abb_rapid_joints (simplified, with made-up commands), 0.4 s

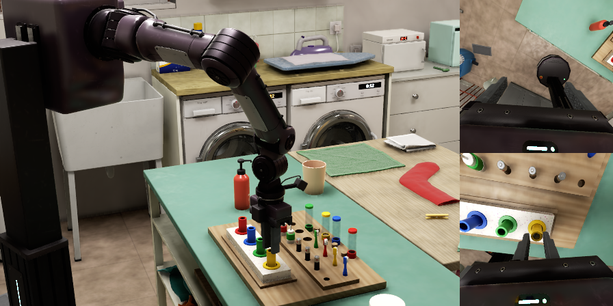R joints 65 87 -114 102 -42 -11 112, 280 -458 105, 0 0 -100, -19 -98 0, 24. L joints -2 135 22 124 -73 46 141, 369 298 535, 0 0 -100, 0 -100 0, 110. Torso joints 921. Base. Camera -718 -1385 809, 65 69 -32, 72 -69 -3
T_ROB_R: MoveAbsJ [65.5,87.1,-114.3,102.3,-42.1,-10.6,112.0], v10, fine, tool0;
T_ROB_R: g_MoveTo 24.5;
T_ROB_L: MoveAbsJ [-1.6,135.1,21.7,124.0,-73.1,45.9,140.9], v10, fine, tool0;
T_ROB_L: g_MoveTo 110.0;
Set_torso [921.4];
Set_base [0.0,0.0,0.0];

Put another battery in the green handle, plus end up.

T_ROB_R: MoveAbsJ [66.6,88.2,-113.0,102.4,-44.5,-9.9,111.5], v40, fine, tool0;
T_ROB_R: g_MoveTo 25.2;
Set_base [0.0,-0.2,0.0];
